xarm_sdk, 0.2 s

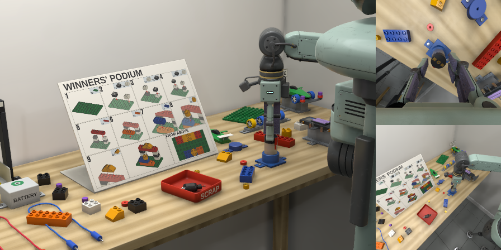R 588 -93 93, 0 0 -100, 64 -77 0, 46. Camera -504 1018 617, 76 -57 -31, -61 -79 -3
arm.set_servo_cartesian([587.6, -93.4, 92.7, -180.0, 0.2, 39.9])
arm.set_gripper_position(326)

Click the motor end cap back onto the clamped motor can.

arm.set_servo_cartesian([587.7, -93.1, 102.2, -179.9, 0.2, 39.9])
